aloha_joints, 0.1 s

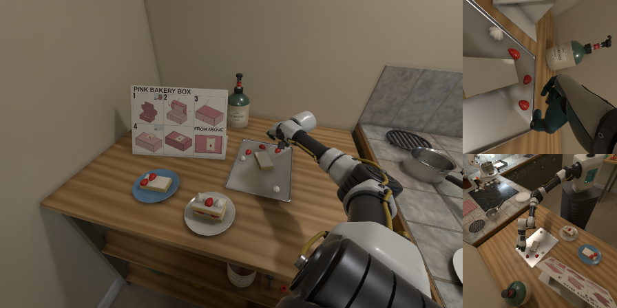R joints 7 70 71 58 -42 -22, 432 -745 919, 3 -45 -89, 100 2 3, 20, tips 17 23 106, 17 71 108, 7 44 74, -10 40 66, -21 39 59. Torso joints 335. Base. Head -45 37. Camera 73 -67 1446, 54 -55 -64, -70 -71 3
[0.116, 1.216, 1.237, 1.004, -0.742, -0.386, 0.21, 0.017, 0.023, 0.106, 0.017, 0.071, 0.108, 0.007, 0.044, 0.074, -0.010, 0.040, 0.066, -0.021, 0.039, 0.059, 0.335, 0.000, 0.000, 0.000, -0.778, 0.654]

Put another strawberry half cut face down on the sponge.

[0.257, 1.144, 1.083, 1.137, -0.766, -0.732, 0.21, 0.016, 0.022, 0.106, 0.017, 0.072, 0.108, 0.007, 0.044, 0.074, -0.010, 0.040, 0.066, -0.022, 0.039, 0.059, 0.335, 0.000, 0.000, 0.001, -0.776, 0.654]
